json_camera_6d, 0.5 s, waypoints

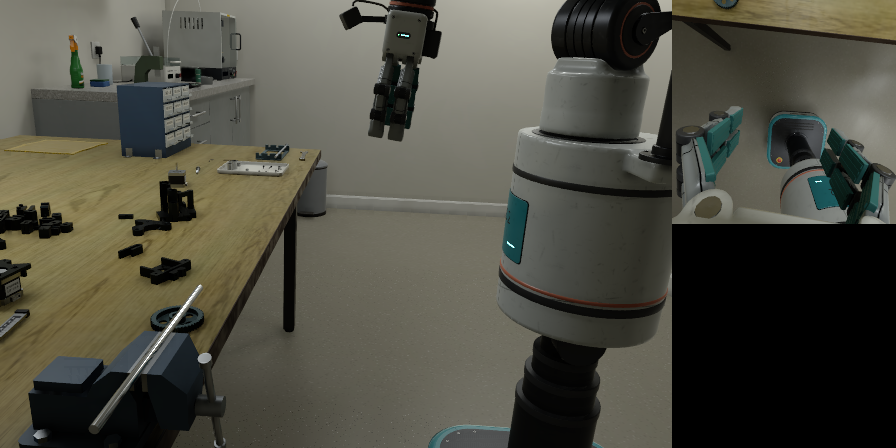R 82 -145 819, -14 93 34, 22 -31 93, 103. Camera 362, 4 -95 -30
{"arm": {"position": [0.082, -0.145, 0.819], "rotation": [-0.967, -0.200, 0.159, 0.217, -0.311, 0.925], "gripper": 0.103}}

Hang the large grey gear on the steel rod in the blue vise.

{"arm": {"position": [-0.028, -0.066, 0.818], "rotation": [-0.893, -0.373, 0.253, 0.376, -0.309, 0.874], "gripper": 0.096}}
